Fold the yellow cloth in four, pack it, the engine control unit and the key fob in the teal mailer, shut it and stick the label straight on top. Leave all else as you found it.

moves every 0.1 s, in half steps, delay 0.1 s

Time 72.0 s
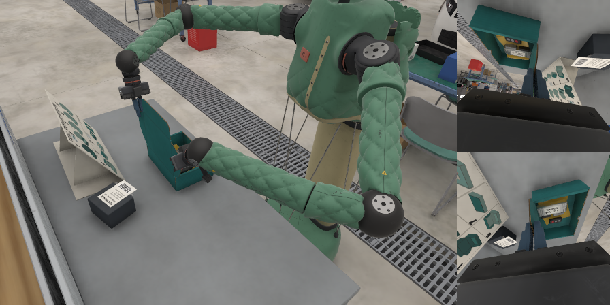C539 R414683532518594472581502558003e450621666 L460689468458571557419498442002e598650383

R505498503497510501500 L505498503500490500500
R508498505497520501500 L508498505500480500500
R510498507497532501500 L512498510500466500500
R513498506498542499500 L515498514500456500500
R517498506497550501500e506498516 L519500519499450502500
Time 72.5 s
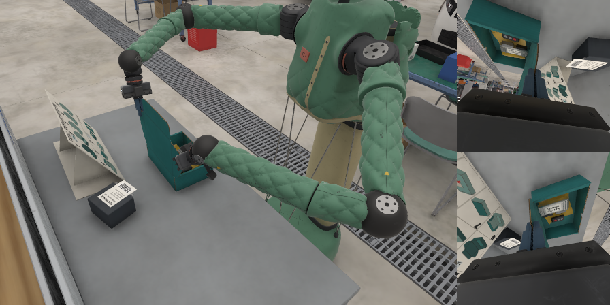C539 R415683532514594469588502547002e452621668 L461689468450570550428498431002e601650383

R521498509496556502500e509496523 L518500524499446502500
R523498508493558503500e509498520 L517502525498442503500
R522500507493558503500 L513502528499442504500
R524500504493558503500 L512504529498442506500
R524500504491558503500 L509504530500444507500
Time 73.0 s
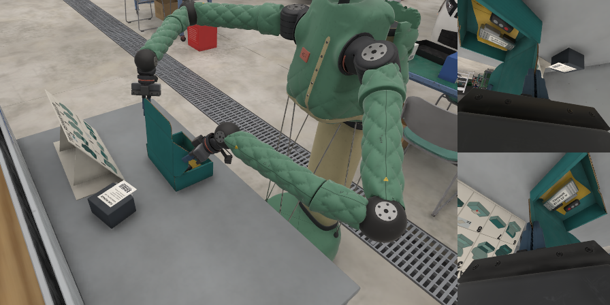C539 R420683534495593463600505500002e455619676 L465690474429568520469495405002e603659386

R527502503490558505500 L509504530499442509500
R526502500490556505500 L506504530501444510500
R527504499487556506500 L505506529500444512500e439580572
R527504499484556506500 L505508529500444514500e435576577
R529506500481552507500 L505510529498446518500e439572580
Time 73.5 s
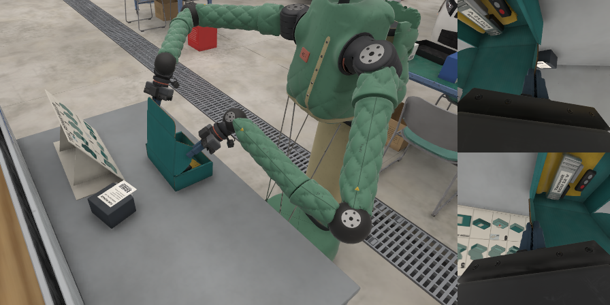C539 R426684534472589464585506448002e457622679 L467691481423561480522495403002e591680400

R529508500480550509500 L505512529497450519500e445570581
R529510502478542512500 L507512526497458522500e460560572
R530514505476534515500 L511516524493466526500e475550557
R531520511476520522500 L517522518486480529500e495532533
R530524517478506526500 L521524516481494529500e513518513
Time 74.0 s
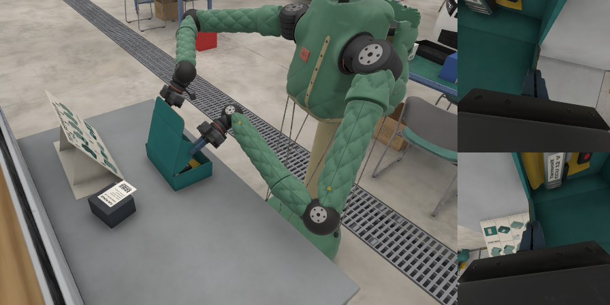C539 R433687535449578464557500418002e459631680 L468694489428544446560501420002e580697419

R529526519478498531500 L521526511479500529500e521512501
R527528517480496530500 L521528509478502526500e519508500
R523528515484496528500 L517528506479504525500e516506498
R518524512486496525500 L514524504481504521500e511504498
R515522510489496521500 L512520503482502520500e507506500
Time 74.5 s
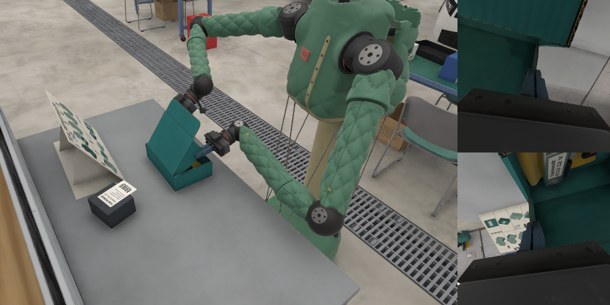C539 R438694539432556453556498417002e467642689 L472701492421517441560502420002e585700419

R513516509492498516500 L511516502486502515500e503502502
R508508505496498509500 L506508502
R506502502 L504502501498500503500
hold
hold
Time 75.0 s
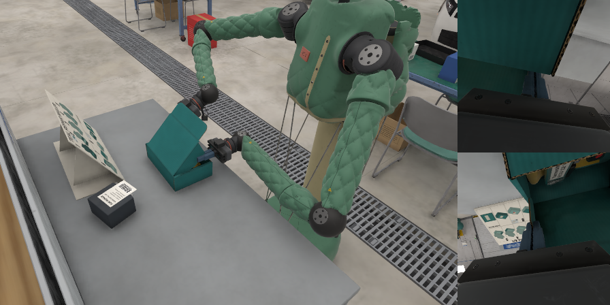C539 R441698541426541447559501419002e471647693 L474705493419500442558500419002e587700419

R503498499501500498520
hold
hold
hold
hold
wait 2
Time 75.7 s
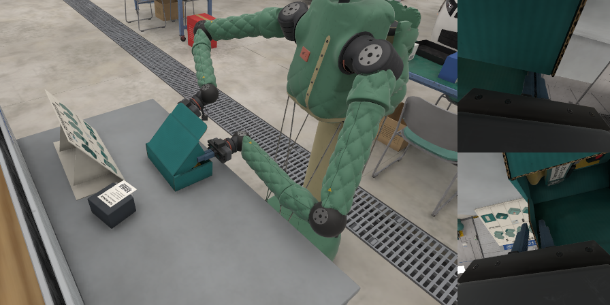C539 R441699541427542447559501419022e471647693 L474705493419500442558500419002e587700419

hold
R504494501
R521486511
R539476528
R529470547510490499500
R502470559520478499500e527424568
R480470561531466496500
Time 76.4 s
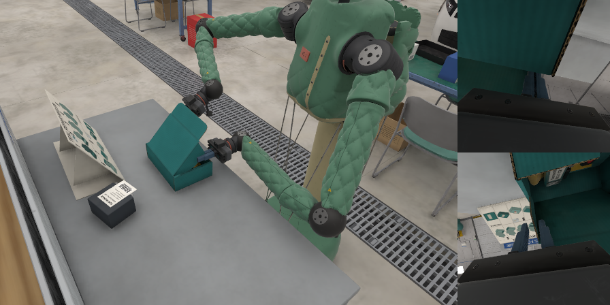C539 R446695547428544446561503421022e474643699 L474705493419500442558500419002e587700419

R467470555538458496512
R467464529541456496500
R475460498539458495522
R481454474542456494500
R485450461544452495511
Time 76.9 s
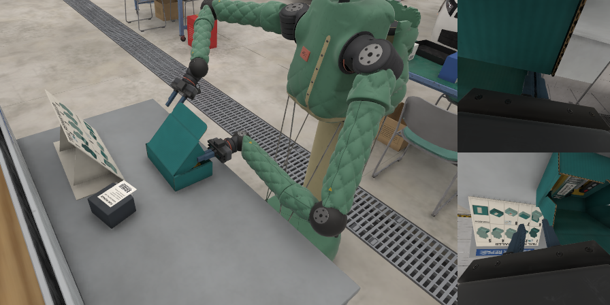C539 R439687557450564442584521450044e479622710 L474705493419500442558500419002e587700419

R485448457547452494500
R486448460545452493510e435436420
R488448459545452493500e438436412 Le496500502
R491450459544452495505e439440403
R502460453544454495500
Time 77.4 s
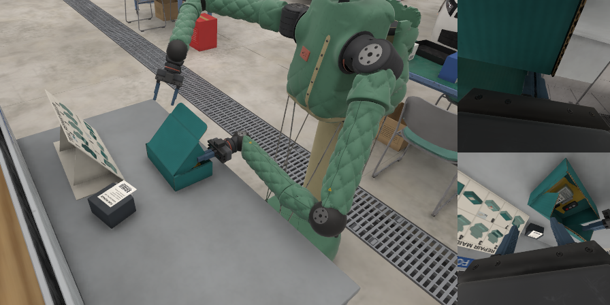C539 R434676548474585454596527495065e465605694 L474705493419500442558500419002e587700419

R515468448541458496500
R534484436538460496500
R551500426535464497500e447474365
R563512424530468498500e454478361
R566516431524474496500e465488377
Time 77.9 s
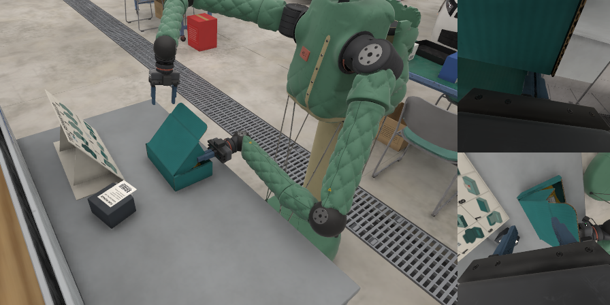C539 R439669532492598484589514544070e450594665 L474705493419500442558500419002e587700419

R564520449516484498500e476500408
R562524464e484508433
R549524484502498501500e491514463
R533522500
R522526510
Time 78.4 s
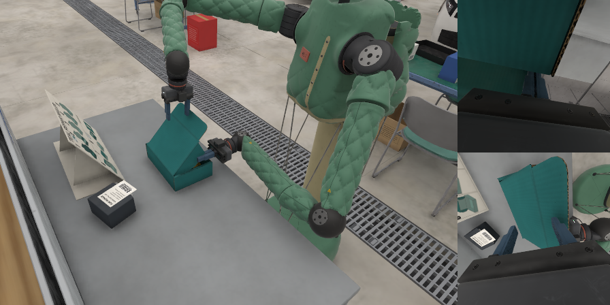C539 R454675520495600496582507557070e445592644 L474705493419500442558500419002e586700419

R517534511
R512538508496500502500
R506540502493500507500 L501496498
R499538497489502517500
R493532496483502527500
